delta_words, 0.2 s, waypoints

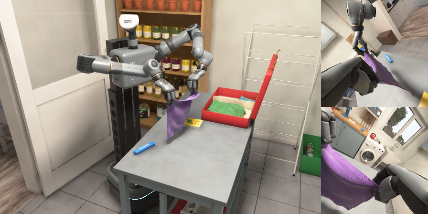R 40 657 1406, 6 100 -6, 72 -9 -69, 0, tips 16 43 121, 25 59 124, 6 59 124, -13 53 121. L 190 660 1563, 0 99 -15, 69 10 71, 0, tips 14 -46 120, 24 -50 123, 6 -58 125, -13 -49 121. Base. Camera 1748, -1 44 90, 100 2 0

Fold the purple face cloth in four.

R right 11 away 17 tipaway 1 ccw 1 tipleft 1t505523489i499482493m500492496r500500500 L right 1 away 24 ccw 2 tipleft 2t506480490i499513493m500510495r500500500 B500500500
